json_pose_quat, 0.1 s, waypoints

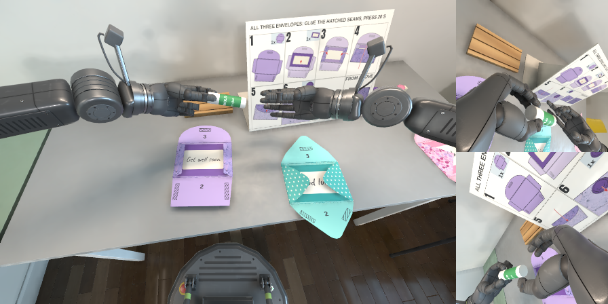R 494 -97 189, 0 100 0, 76 0 -65, 47, tips 15 16 124, 21 78 126, 4 78 126, -16 136 106, -36 119 90. L 493 40 188, -2 -99 -13, -79 -6 62, 17, tips 14 -29 124, 24 -59 125, 6 -63 125, -10 -43 56, -22 -42 51. Base. Head 0 49. Camera 148 0 493, 53 0 -85, 0 -100 0
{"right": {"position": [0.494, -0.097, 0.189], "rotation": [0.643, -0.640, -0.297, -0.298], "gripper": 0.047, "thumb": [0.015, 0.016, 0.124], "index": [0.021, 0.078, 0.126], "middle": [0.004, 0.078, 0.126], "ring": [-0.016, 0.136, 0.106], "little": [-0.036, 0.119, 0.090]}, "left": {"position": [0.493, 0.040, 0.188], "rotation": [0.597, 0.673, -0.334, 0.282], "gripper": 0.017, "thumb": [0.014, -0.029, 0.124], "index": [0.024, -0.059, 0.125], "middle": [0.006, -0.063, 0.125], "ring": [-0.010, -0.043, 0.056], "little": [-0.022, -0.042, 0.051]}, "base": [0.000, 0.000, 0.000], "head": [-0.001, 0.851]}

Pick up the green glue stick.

{"right": {"rotation": [0.643, -0.639, -0.297, -0.298]}, "left": {"position": [0.494, 0.023, 0.192], "rotation": [0.641, 0.640, -0.298, 0.301], "gripper": 0.002, "thumb": [0.015, -0.042, 0.121], "index": [0.022, -0.053, 0.122], "middle": [0.006, -0.057, 0.123], "ring": [-0.010, -0.043, 0.055], "little": [-0.021, -0.042, 0.051]}, "base": [0.000, 0.001, 0.000], "head": [0.010, 0.844]}
